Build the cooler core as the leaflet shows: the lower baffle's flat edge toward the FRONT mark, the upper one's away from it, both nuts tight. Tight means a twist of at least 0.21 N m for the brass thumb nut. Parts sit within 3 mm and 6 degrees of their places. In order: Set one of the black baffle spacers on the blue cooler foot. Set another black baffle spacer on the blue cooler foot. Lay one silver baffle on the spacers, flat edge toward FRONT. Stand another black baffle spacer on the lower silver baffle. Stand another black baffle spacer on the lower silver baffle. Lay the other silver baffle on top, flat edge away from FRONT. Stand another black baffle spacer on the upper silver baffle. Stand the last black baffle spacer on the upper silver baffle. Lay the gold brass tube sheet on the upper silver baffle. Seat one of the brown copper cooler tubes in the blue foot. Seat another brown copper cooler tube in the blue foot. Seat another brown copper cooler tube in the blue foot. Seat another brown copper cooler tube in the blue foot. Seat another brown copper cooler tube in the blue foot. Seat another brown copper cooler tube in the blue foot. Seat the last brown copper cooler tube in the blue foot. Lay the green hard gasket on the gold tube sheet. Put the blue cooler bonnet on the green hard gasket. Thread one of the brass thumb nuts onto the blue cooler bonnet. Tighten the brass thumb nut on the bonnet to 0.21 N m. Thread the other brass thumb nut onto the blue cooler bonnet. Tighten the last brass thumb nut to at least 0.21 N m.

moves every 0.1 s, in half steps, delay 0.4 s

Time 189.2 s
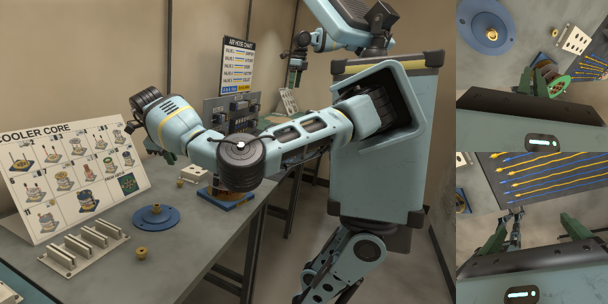C519 R584527584500600500546500589110e661470583 L463581448522589540527455585008e511550381

L480582475471490514500
L481584477476490512500e503516514
L488568487484494507500e501512513
L494542493492498503500
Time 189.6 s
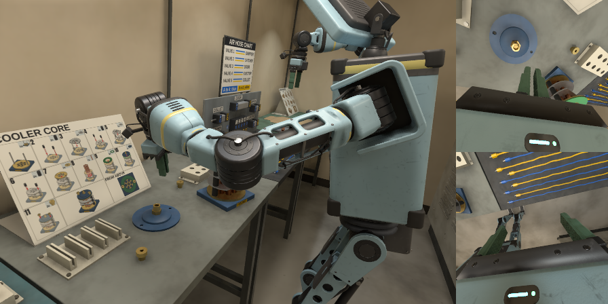C519 R584527584500600500546500589110e661470583 L458590443509598520522479595008e510550382

L499522497
L500506500499500502500
hold
L500500500
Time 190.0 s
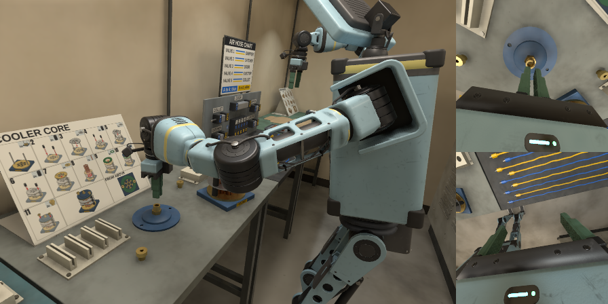C519 R584527584500600500546500589110e661470583 L454606439501600502517498599008e510553385

L500500500500500500528
L501500498500498500500
L499502497500496500500
L499506497
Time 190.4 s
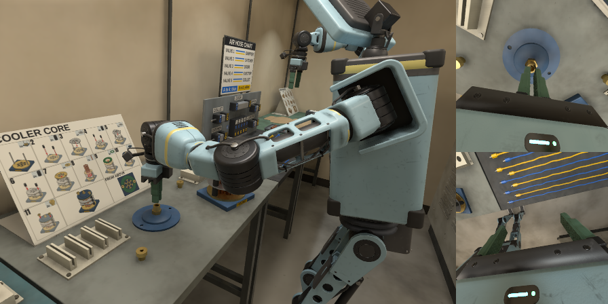C519 R584527584500600500546500589110e661470583 L454609438500600501517499599008e511554386

L500508500
L500512500
L500514500
L500518500
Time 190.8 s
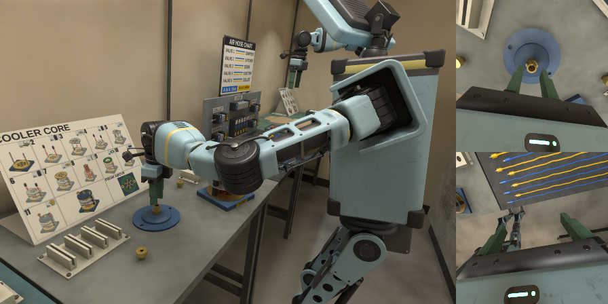C519 R584527584500600500546500589110e661470583 L454609438500600501515499599036e511554386

L500522500
L500522500
L500518500
L500510500
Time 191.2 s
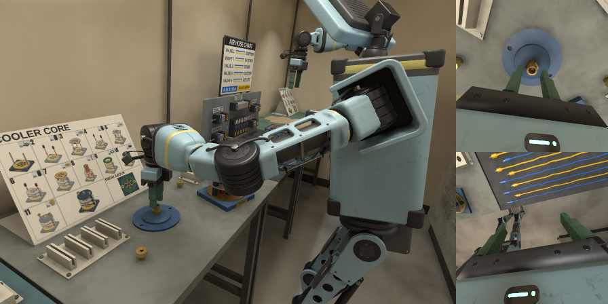C519 R584527584500600500546500589110e661470583 L454612438500600501515499599036e511555386

hold
hold
L500500500500500500475
hold
